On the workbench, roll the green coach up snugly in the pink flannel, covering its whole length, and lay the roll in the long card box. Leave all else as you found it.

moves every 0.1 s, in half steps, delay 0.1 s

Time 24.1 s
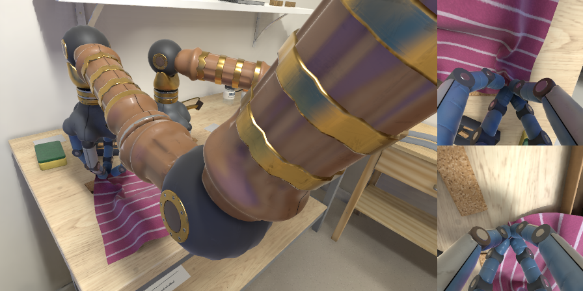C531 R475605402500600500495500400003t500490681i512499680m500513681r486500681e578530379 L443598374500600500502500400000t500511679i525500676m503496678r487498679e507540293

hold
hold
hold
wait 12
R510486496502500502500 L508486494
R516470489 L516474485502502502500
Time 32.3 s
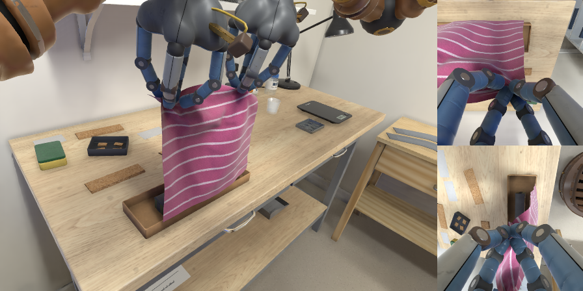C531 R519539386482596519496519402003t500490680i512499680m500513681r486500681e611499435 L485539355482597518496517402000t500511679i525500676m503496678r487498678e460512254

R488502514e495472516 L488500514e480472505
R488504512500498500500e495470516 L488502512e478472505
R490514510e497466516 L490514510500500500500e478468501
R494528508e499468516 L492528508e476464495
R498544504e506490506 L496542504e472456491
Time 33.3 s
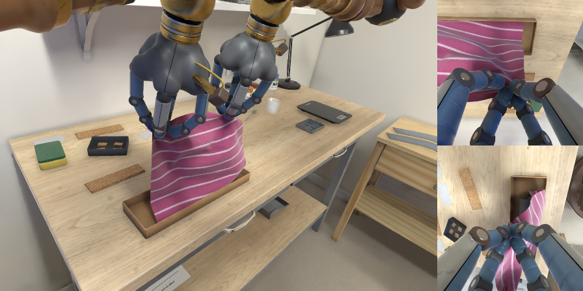C531 R514560391481596521496520402003t500490680i512499680m500513681r486500681e612493439 L480559359480596520497519402000t500511679i525500676m503496678r487498678e452501251

R477586527510500512500e517546475 L479586523512500512500e533544485
R469582533510500512500e515546473 L471584531512500512500e532540493
R469580535510500512500e503530480 L469580535510500510500
R469576535508498510500e495522484 L469576533508500508500
R471572531 L471574531
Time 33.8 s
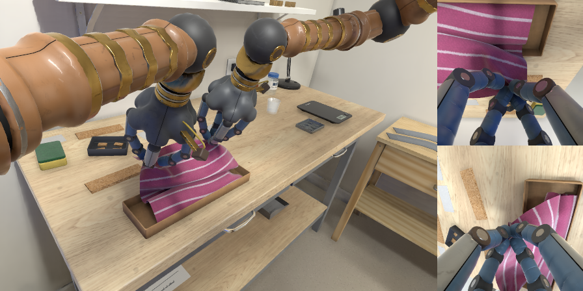C531 R506583400472592529494529404003t500490680i512499680m500513681r486500681e614503433 L472583368472592528495528404000t500511679i525500676m503496678r487498678e459510249

R475566529502500504500 L473570529504502502500
R473558529 L471560529
R473548527 L473548529
R479530523 L479532525
R487516516 L487518516
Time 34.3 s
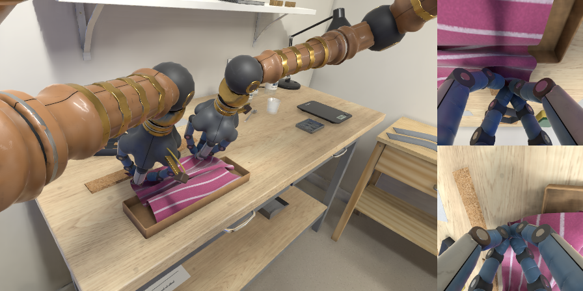C531 R498600408471591531494530405003t500490680i512499680m500513681r486500681e610508429 L464600376471591530494529405000t500511679i525500676m503496678r487498678e463515254

R494506508 L494506508
hold
hold
hold
hold
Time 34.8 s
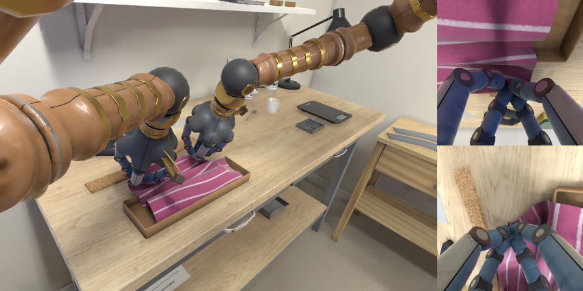C531 R497602410470590531494530405003t500490680i512499680m500513681r486500681e609508428 L462602378471591530494530405000t500511679i525500676m503496678r487498678e463516256

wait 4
Lm497506497
Rt500503497i495501496m500494496r507500495 Lt500499498i501500500m497500499r502502497
R500498500t500487501i507501498m500506498r495500497 L502498500t500510499i503500501m497486501r492502499
Rt500482499i516501499m500515498r486500498 Lt500515500i505500503m497474503r485502501
Rt500482499i517501500m500517499r484500499 Lt500516501m498477502r485501502
Rr488500501
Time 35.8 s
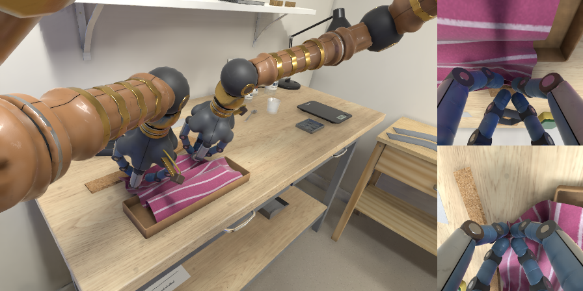C531 R496602410470590531494530405019t500479680i518500678m500518678r482500678e609508428 L462602378471591530494530405016t500520678i527500677m501485678r480500677e463516256

Rm500506501
Rt500499500i502500500
hold
L502496500
R502498500 L500496500
R502494500 L500494500
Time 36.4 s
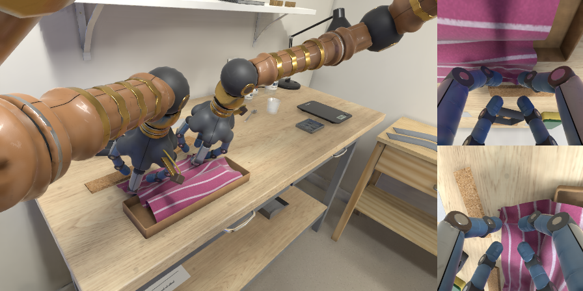C531 R496602410470590531494530405041t500470679i530500679m500530679r470500679e609508428 L462602378471591530494530405039t500529679i529500679m500471679r470500679e463516256

R502486500t500498500i502500500m500502500r497500500 L502486500t500502500i502500500m500498500r499500500
R506460494496500496500t500492500i508500500m500508500r492500500 L508460492496500496500t500507500i507500500m500493500r493500500e484480505
R512436486494500492500t500487500i513500500m500513500r487500500 L511436480492500494500t500501500i502500500m500498500r499500500e474470499
R511442472490500490500t500489500i512500500m500511500r489500500 L508436456490500490500t500505500i505500500m500495500r495500500e475468479
R507464458488500488500m500507500r493500500 L503452428488500488500t500509500i509500500m500491500r491500500e478470457
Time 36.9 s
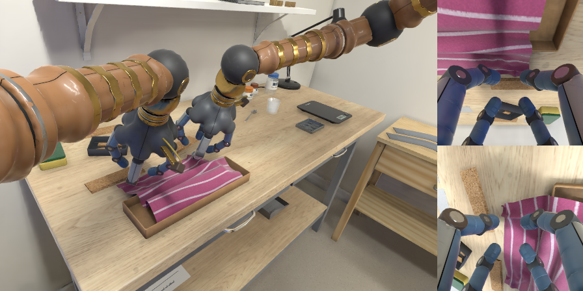C531 R497594409473592528495528404056t500462679i537500679m500537679r463500679e609505431 L463594376473592528495527404048t500534679i533500679m500467679r467500679e460512256

R500480450488500486500 L497464410486500486500t500515500i515500500m500485500r485500500e482468443
R496490444485500484500 L495472400486500486500t500512500i513500500m500487500r487500500e486468436
R496494444485500484500 L492476396485500484500e490466434
R498494446486500486500 L494478396483500485500r496500500e492466434
R498494448486500486500 L494478398483500485500e494464438
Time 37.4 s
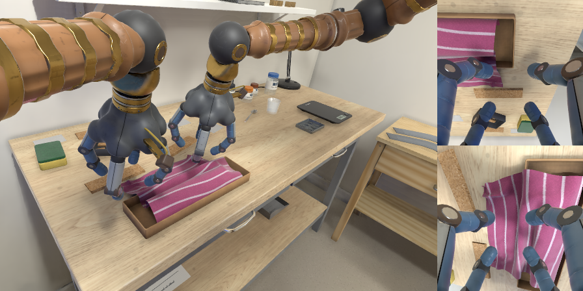C531 R498588395485597516497516401069t500456679i544500679m500544679r456500679e601504429 L462584352484597517497517401078t500549679i548500679m500452679r452500679e456504238

R498494448486500486500 L497478400483500485500e496462438
R500496450488500486500 L497476402484500487500
R500496452488500488500 L497478408486500486500
R499496464490500490500 L498484430488500488500
R501498478494500494500 L498490454
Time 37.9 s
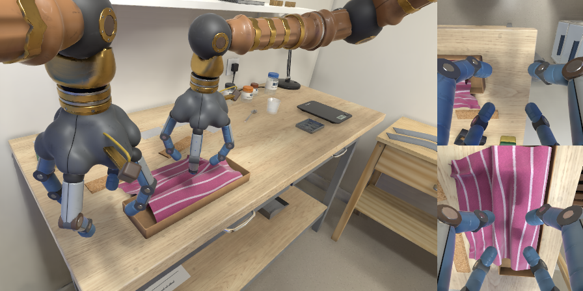C531 R497587380497600504498504400069t500456679i545500679m500544679r456500679e592505424 L461578324496600504498504400079t500549679i549500679m500451679r450500679e456494218

R502498492496500498500 L501494480494500496500
R504498498 L504498496
hold
hold
R502506498
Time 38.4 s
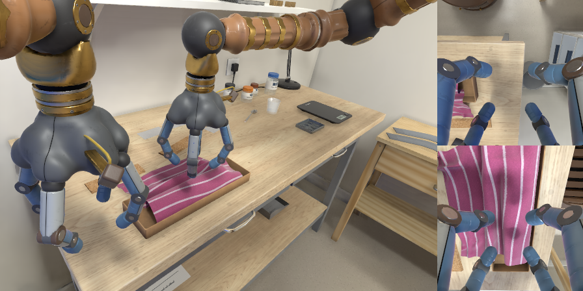C531 R497587377500600500499500400069t500456679i545500679m500544679r456500679e590505423 L460577318500600500498500400079t500549679i549500679m500451679r450500679e456491215

R502518498
R504532496500502500500
R504544496
R504548498 L504498500
R504546498e496512486
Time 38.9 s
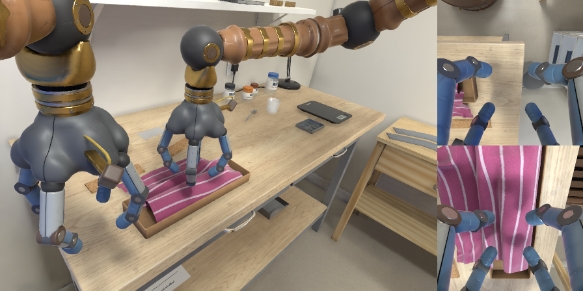C531 R497594376500600500498500400069t500456679i545500679m500544679r456500679e590508420 L460577318500600499498499400079t500549679i549500679m500451679r450500679e456491215

R504540500e496508488
R504534500500502502500e498510488
R504522500
R504512500
R502504500
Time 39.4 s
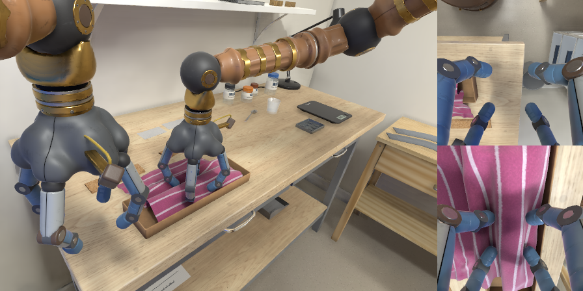C531 R497605376500600500497500400069t500456679i545500679m500544679r456500679e590511418 L460577318500600499498499400079t500549679i549500679m500451679r450500679e456491215

hold
hold
Rt500503500i498500500m500497500r503500500
Rt500505500i496500500m500495500r505500500
Rt500505500i496500500m500495500
Rt500505500i495500500m500495500r505500500
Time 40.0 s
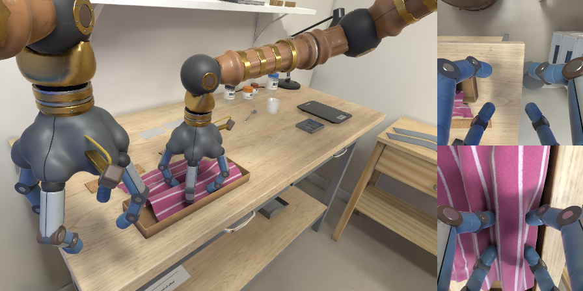C531 R497606376500600500497500400064t500459679i543500679m500542679r458500679e590511417 L460577318500600499498499400079t500549679i549500679m500451679r450500679e456491215

Rt500505500i495500500m500494500r505500500
Rt500506500i495500500m499494500r505500500
Rt500507499i494499500m499493499r506501500
Rt500502499i493499500m499491499r506501500
R504500500i497498499m498496498r507501499
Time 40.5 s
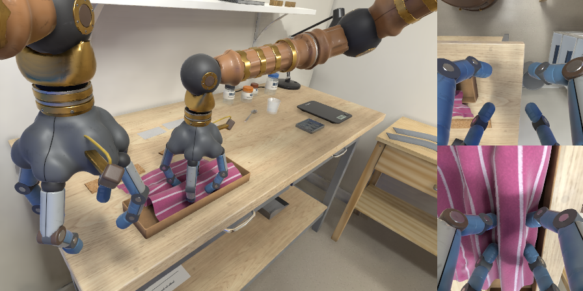C531 R497606376500600500497500400057t500463680i540502680m502539681r463499680e590511417 L460577318500600499498499400079t500549679i549500679m500451679r450500679e456491215

Rr508502499
Rt500506498i491498497m498491497r507502497
Rt500510497i487498495m498486495r511503495
Rt500512496i483498494m497482494r515503493
hold
